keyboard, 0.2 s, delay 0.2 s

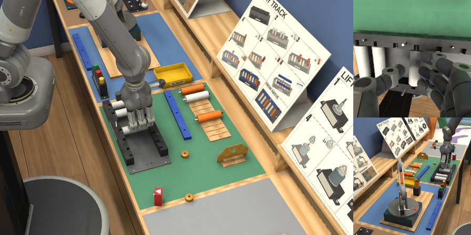R -118 1164 1244, -1 99 16, 36 15 -92, 24, tips 0 -25 175, 30 22 178, 0 22 178, -30 22 178. Base. Camera 1238, 1 68 73, 100 -1 0

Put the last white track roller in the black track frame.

> d21 r4 w18 k2 e1 l7 z2 thumb 0 -2 0 index 0 1 0
